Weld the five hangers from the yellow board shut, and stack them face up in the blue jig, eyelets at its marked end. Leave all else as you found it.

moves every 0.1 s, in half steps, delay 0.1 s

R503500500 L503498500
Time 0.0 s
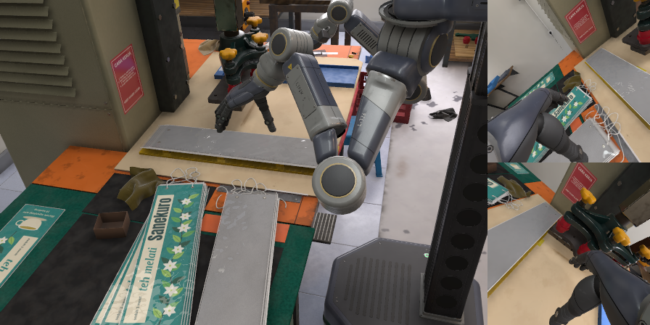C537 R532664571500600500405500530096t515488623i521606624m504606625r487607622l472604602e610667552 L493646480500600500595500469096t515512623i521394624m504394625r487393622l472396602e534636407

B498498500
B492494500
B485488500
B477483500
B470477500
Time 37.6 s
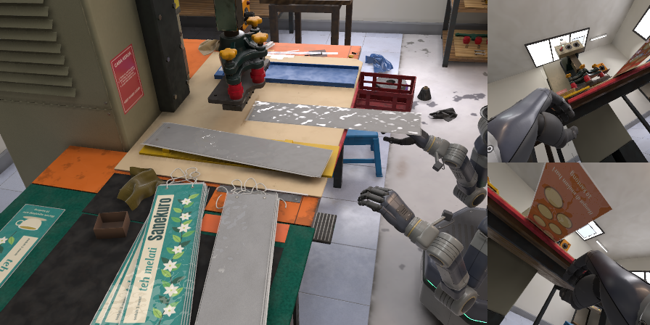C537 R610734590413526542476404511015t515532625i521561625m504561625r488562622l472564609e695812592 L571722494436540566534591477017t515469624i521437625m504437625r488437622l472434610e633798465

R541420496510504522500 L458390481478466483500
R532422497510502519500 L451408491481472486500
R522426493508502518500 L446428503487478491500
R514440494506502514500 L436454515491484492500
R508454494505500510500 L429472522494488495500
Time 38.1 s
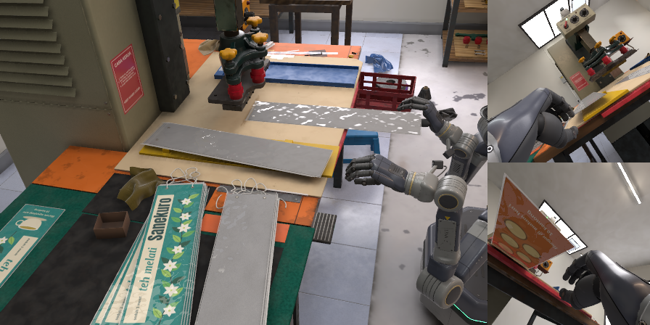C537 R619713589411507546494400503015t515532625i521561625m504561625r488562622l472564609e675807594 L560698489429558540552581473017t515469624i521437625m504437625r488437622l472434610e611763449

R504476498 L439484523497492497500
R503492500 L457490518499496499500
R503498500501500501500 L478494510500498500500
hold
hold
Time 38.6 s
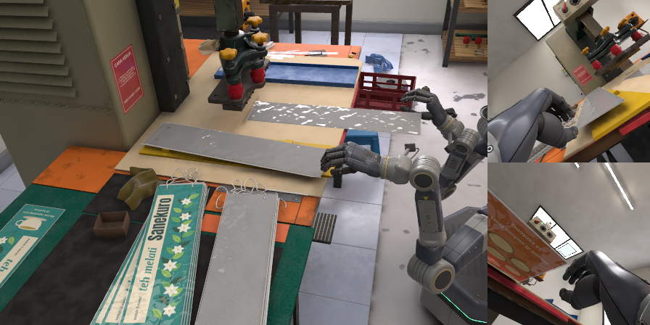C537 R620705588411500546500400500015t515532625i521561625m504561625r488562622l472564609e668803594 L544692494429563531558577475017t515469624i521437625m504437625r488437622l472434610e606754453

hold
hold
hold
L502498504
hold
hold
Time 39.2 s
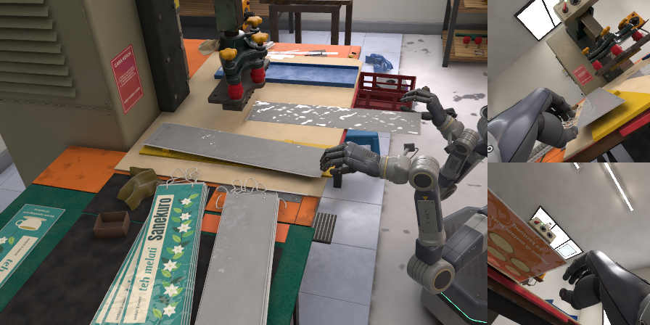C537 R620705588411500547500400500015t515532625i521561625m504561625r488562622l472564609e668803594 L544692494429563531558578475017t515469624i521437625m504437625r488437622l472434610e606754453

hold
R495500485500496500500 L501510501502500504500
R487500464500492500500 L499520501503500511500
R477500442500490500500 L495526503507500517500
R472500429500486500500 L493528505507500517500e519560509
R472500432500486500500 L489518506505500510500
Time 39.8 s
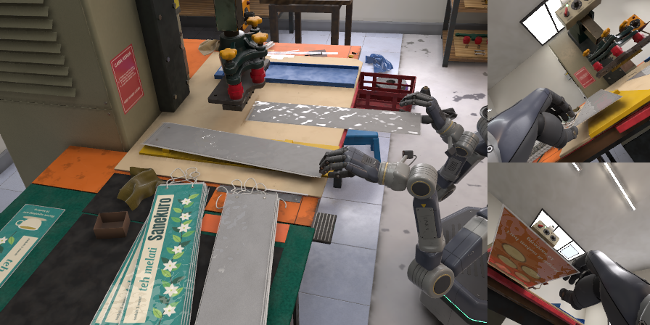C537 R617705580409500542500400499015t515532625i521561625m504561625r488562622l472564609e665802592 L543695494425557533552582477017t515469624i521437625m504437625r488437622l472434610e608762455

R474500442503488500500 L486506506503500505500
R475498450504490498500 L489500509
R476500455504490498500t500505500i500497500m500496500r500496500l500496500 L489500506
R482500466504492498500t500506500i500496500m500495500r500495500l500495500 L493498505
R486500477504494498500t500506500i500496500m500495500r500495500l500495500 L496498504t500496500i500504500m500504500r500504500l500505500
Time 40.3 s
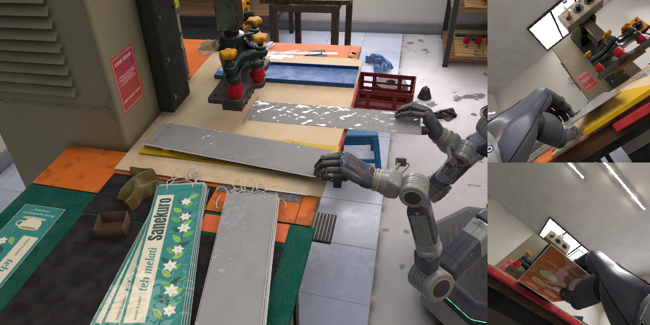C537 R609705564405500532499400497013t515533625i521561625m504561625r488561622l472563609e660799588 L539698496422552534548586479017t515469624i521437625m504437625r488437622l472434610e609767457

R494498489503498500500t500506500i500496500m500495500r500495500l500495500 L500496503500502503500t500495500i500505500r500505500l500506500
R500498497503500500500t500505500i500496500m500495500r500495500l500495500 Li500505500m500505500r500505500l500506500
R503500500506500500500i500496500m500495500r500495500l500495500 L503498500502500504500t500496500i500506500m500505500r500505500l500506500
R503498503506500500500t500499500i500495500m500496500 Lt500496500i500506500m500505500r500505500l500506500
R501498501504500498500t500503499i500499500m500499499r500496500l500496500 L503498500500500503500t500496500i500506500m500505500r500505500l500506500
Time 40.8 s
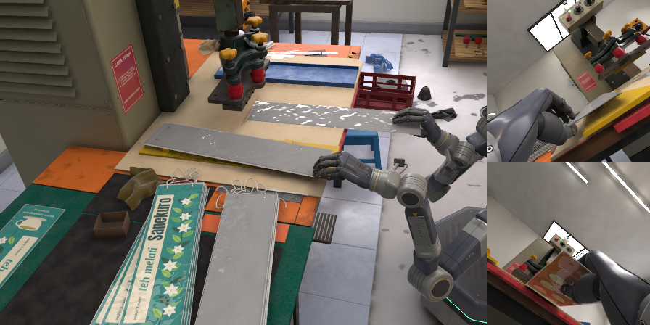C537 R607705560405500530498400493000t515540625i521555625m504553626r488553622l472555609e659798588 L539698496421550535546587480007t515465624i521443626m504442625r488442622l472441610e609768457

R501496501503500500500t501511496i499497498m500499498 L506498500502500504500t500501500i500505500m500505500r500505500
R504488504507500507500t502520493i499495497m500498498 L519498493t500497499i500503499m500500499r500506500l500504500
R508476509512502511500t502522491i499492496m500496498r501497499 L536496487503500505500t501490497i499505498m500501499
R510460525518504516500i500491496m500495498r501496498 L555498477506500514500t501483494i499508496m500502498
R514448547521506519500t501518493i500489496e494490551 L568502472510500522500t502482493i499508496
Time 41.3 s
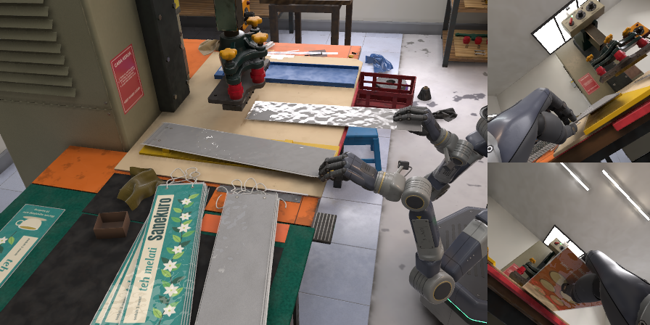C537 R607702561405495530501401486000t515542624i521555625m504553625r487550622l472551609e659798590 L543698495419547536543589481001t515463625i521447626m504446625r487450622l472449610e611771457

R520450582518510513500e497486567 L566504474512500529500t502484494i499510496m500504498r500501500l501501500
R525458608514512505500e500484578 L560506475513500530500
R525464619514514499500t501518492e503476593 L554508478515500532500t501487495i499511496
R523466622515514495500 L550510480512500532500t501490497i500508497m501503499
R520470622519514490500 L539508484510500525500t500497499i500502499m500501500
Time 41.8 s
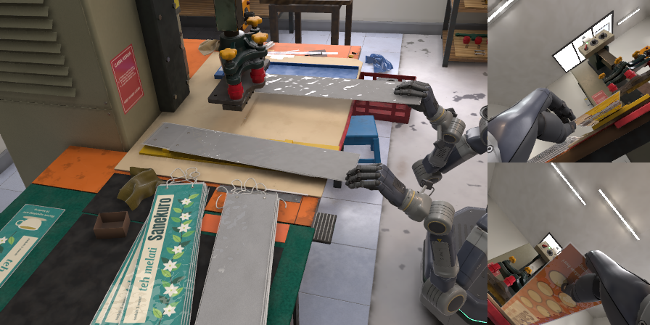C537 R612691581408482536507405471000t516542624i522554625m504552625r488549622l472551609e657793609 L558698488411523539521597491000t515459623i520447626m503447624r488452622l473450610e624790460

R518472621523514486500 L529504488508500518500t500501500i500499500m500499500r500499500l500499500
R518474618527512484500 Lt500503500i500498500m500498500r500497500l500497500
R514476614529512483500 L504498501500500500500t500504500i500497500m500496500r500496500l500495500
R513478608529510480500 L502498504498502496500t500504500i500496500m500496500r500495500l500495500
R513480600531508477500 Li500494500r500494500l500495500
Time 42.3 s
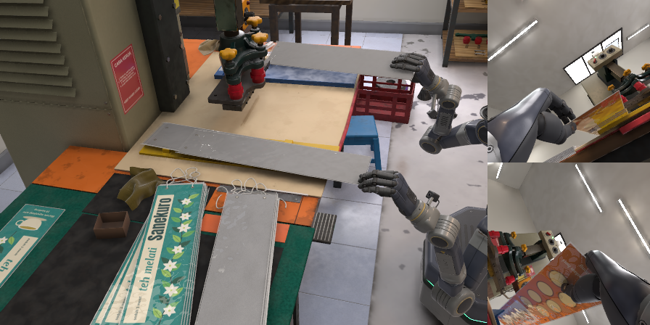C537 R617682618412485545488415448000t516542624i522554625m504552625r488549622l472551609e677780644 L565699485408504540504600498002t515462624i521445626m504444625r488450622l473448610e632797464

R512484589534504474500 L499498504500500497500m500498500r500493500l499491500
R511490572531500471500e630420538 L495498512499500499500t500502500m500498500r500493500l500492500
R513494554529498470500t499518492m501497498e572438519 L493500520499500501500t500502501r500495500l500495500
R511496539535496467500e529448513 L483500531499500504500
R510498531545492465500 L473500545497500506500i500501500
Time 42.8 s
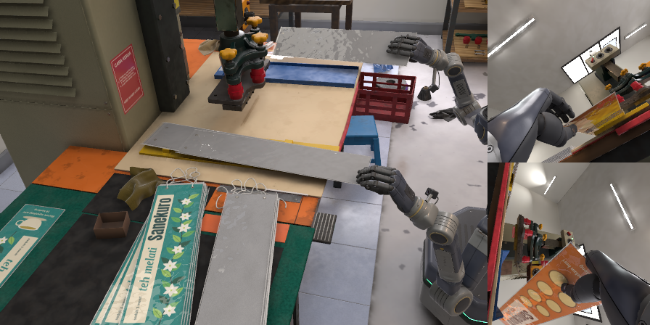C537 R620679641411494545467440427000t516542624i522554625m504552625r488549622l472551609e711760659 L564699488409506541505600497011t515466624i521439626m504440625r488440622l473437610e630797464

R511500523549490466500 L469500553499500507500
R510502519551492470500 L469500556499500507500
R506502511540494479500e485464508 L478500539497500506500
R504500504e462494504 L492498517
R503498500504500498500e443512500 L500498503501500501500
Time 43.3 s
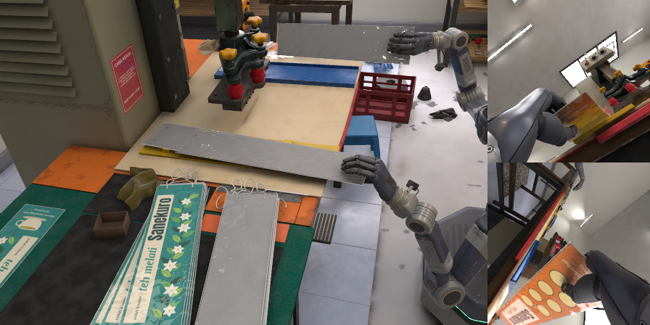C537 R622680648408503538461486409000t516542624i522555625m505552625r488549621l472551609e711747662 L556699501409502541500600495012t515467625i521440626m504440625r488439622l473437610e627797471

Re440516498
R503500503510500495500e453502498 L497500503t500494500i500506500m500504501r500505500l500506500
R505502510532498485500 L492500515499500501500
R508502512551496479500 L491500519499500504500t500494500i500507500m500505500r500505500l500506500
R509502514557494478500t499517493i498488495m500497499 L495498509499500504500t500494499i500506499m500506499r500505500l500506499
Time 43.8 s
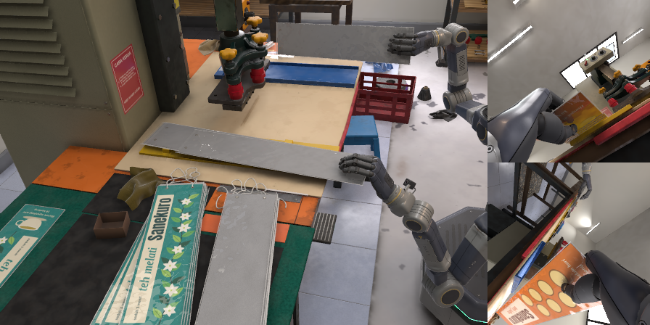C537 R623680649407504538462500407000t516542624i522555625m505552625r488549622l472551609e699747662 L555699503409501541499600495005t515463625i521444626m504442626r487443622l472441610e627797472

R509504511556494480500e523446504 L500498500499500504500t500498499i500502499m500501499r500507500l500506500
R506506508557496481500e531450501 L501498499497500506500t501493497i500504498m501501499
R507508507558498482500e525454499 L501498499496500504500t502487495i499507497m501501499
R506508505559498485500 L501498499496500504500t502483494i499509497m501503499r500503499
R504510504559498488500 L504490498499500507500m500503499r501503498
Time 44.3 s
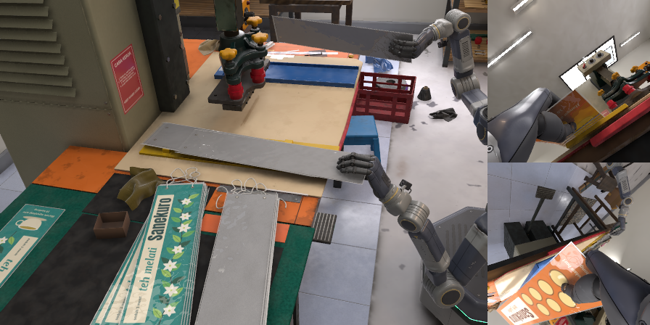C537 R625682652407503535472555421000t516542624i521555625m505552625r488549621l472551609e705732663 L554699505409498541494600493000t515460624i521447625m504446624r487449622l472449610e627797471

R503512500560498489500 L510474498501500511500t501486495i500510496r501504498l500501499
R503514497560498492500 L527456494504500514500
R500516492561500495500e521492497 L546440487502500513500r500502499
R492518482558500498500 L553438486500500508500t501486494
R480520466554500503500 L545450486499500504500
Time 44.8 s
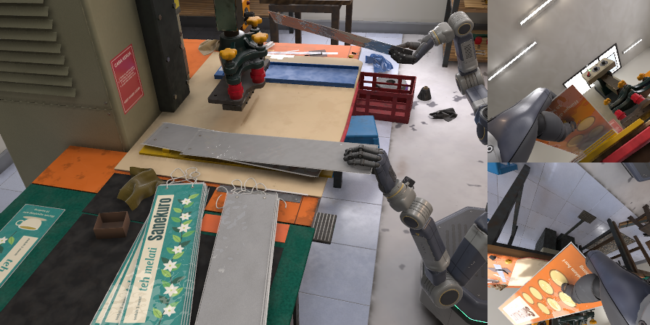C537 R625686652406492533480591465000t516542624i521555625m505552625r488549621l472551609e708728662 L560689504409489540485599493000t516459624i522447626m504448624r488450622l472450609e624794469

R469518459541500502500 L531470490
R468512458521498500500 L515486495500498500500
R471504463507496501500
R477504474
R486500482500498500500e476498500
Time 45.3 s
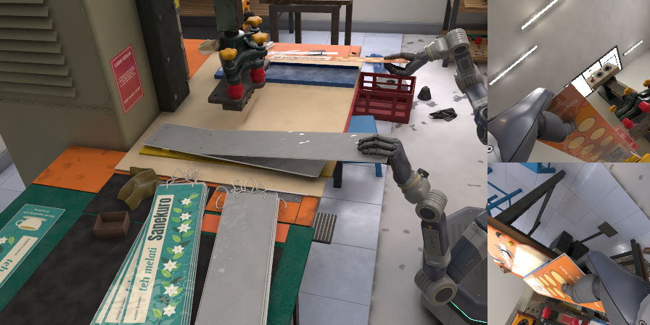C537 R617690642405482527480598494000t516542624i521554625m505552625r488548621l472551609e705726662 L567682502409488540484598492000t516459624i522447626m504448624r487450622l472449609e620789469

Rt498517493
R500498497
Lt500486495i498510496m500502499r501502499l501501500
R503498500501500501500
hold
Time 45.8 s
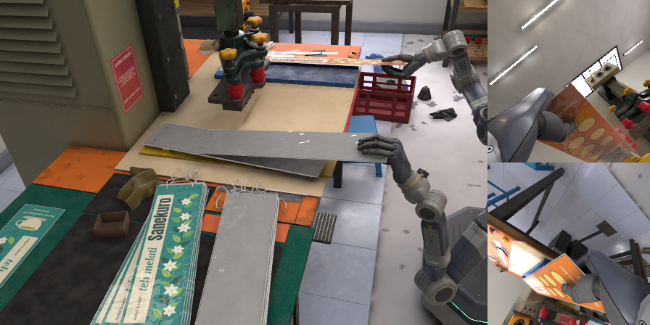C537 R615690640405483527481598494000t515542624i521554625m505552625r488548621l472551609e702726662 L567682502409488540484598492000t516459624i522447626m504448624r487450622l472449609e620789469

hold
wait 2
L503498497
hold
L501498499
hold
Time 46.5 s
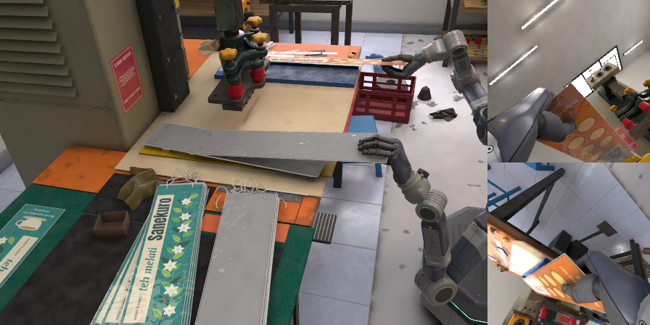C537 R615690640405483527481598494000t515542624i521554625m505552625r488548621l472551609e703726662 L567682501409488540484598492000t515459624i521447626m504448624r488450621l473450609e620789469

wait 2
Re482508500
Re465518501
R499500499e457522500
R495502493501502501500e466514499 L513498509500500503500
R491506486 L533496524500498503500t499486495r500501499
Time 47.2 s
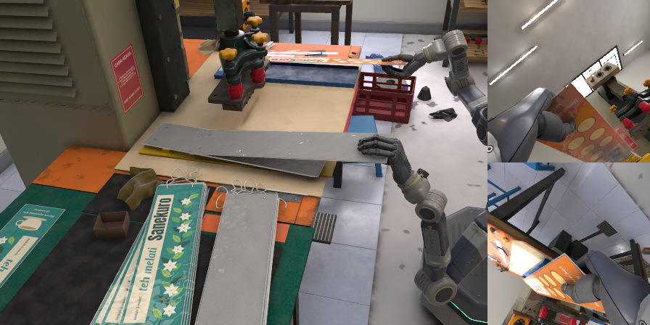C537 R615690640405483527481598494000t515542624i521554625m505552625r488548621l472551609e696729662 L567682501409488540484598492000t515459624i521447626m504448624r488450621l473450609e620789469

R486510477504502501500 L553494542500496503500
R480516469507502501500 L568492558500494503500
R483522477506502500500 L577492566500492503500
R493528493503502500500 L580494566500492503500
R500528503501502499500 L576500571500494503500e489488579
